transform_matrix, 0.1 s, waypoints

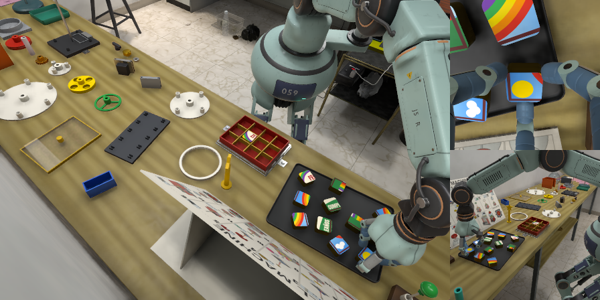R 631 120 28, 0 0 -100, 96 26 0, 36, tips 0 -27 146, 22 12 146, -22 13 147. Base. Camera 850 -203 609, -63 -3 -78, -10 99 4
matrix: -0.263 0.965 -0.001 0.631 0.965 0.263 0.001 0.120 0.002 -0.001 -1.000 0.028; gripper: 0.036; thumb: 0.000 -0.027 0.146; index: 0.022 0.012 0.146; middle: -0.022 0.013 0.147
base: 0.000 0.000 0.000

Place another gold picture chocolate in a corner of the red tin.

matrix: -0.254 0.967 0.000 0.631 0.967 0.254 0.002 0.120 0.002 0.000 -1.000 0.032; gripper: 0.021; thumb: 0.000 -0.022 0.145; index: 0.017 0.010 0.145; middle: -0.016 0.010 0.145
